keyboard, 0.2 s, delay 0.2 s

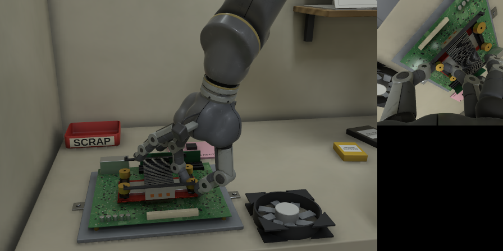R 6 338 647, -23 96 17, -76 -29 58, 15, tips 0 -22 174, 30 108 169, 0 17 177, -30 109 170. Base. Camera 398, 0 34 94, 100 0 0

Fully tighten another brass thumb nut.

> f1 x15 index 0 -5 2 ring 0 -2 1
